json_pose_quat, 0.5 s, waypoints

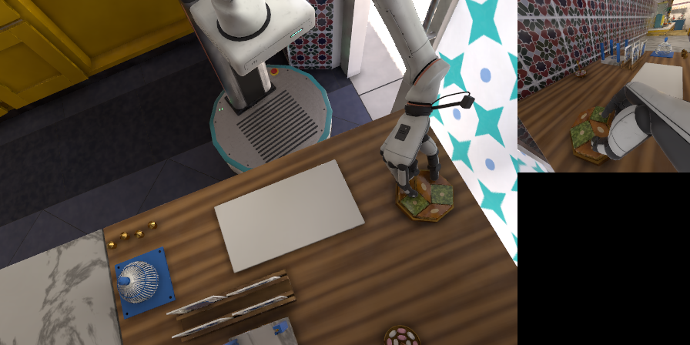R 759 101 56, 64 4 -77, 7 -100 0, 31, tips 22 30 176, 21 103 178, 9 62 102, -14 58 91, -31 57 82. Base. Camera 831 -281 1011, -37 4 -93, 55 81 -18
{"arm": {"position": [0.759, 0.101, 0.056], "rotation": [0.010, -0.940, -0.032, -0.339], "gripper": 0.031, "thumb": [0.022, 0.030, 0.176], "index": [0.021, 0.103, 0.178], "middle": [0.009, 0.062, 0.102], "ring": [-0.014, 0.058, 0.091], "little": [-0.031, 0.057, 0.082]}, "base": [0.000, 0.000, 0.000]}

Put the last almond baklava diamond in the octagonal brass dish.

{"arm": {"position": [0.735, 0.090, 0.111], "gripper": 0.041, "thumb": [0.021, 0.024, 0.177], "index": [0.021, 0.109, 0.178], "middle": [0.009, 0.062, 0.105], "ring": [-0.014, 0.057, 0.094], "little": [-0.030, 0.056, 0.084]}}
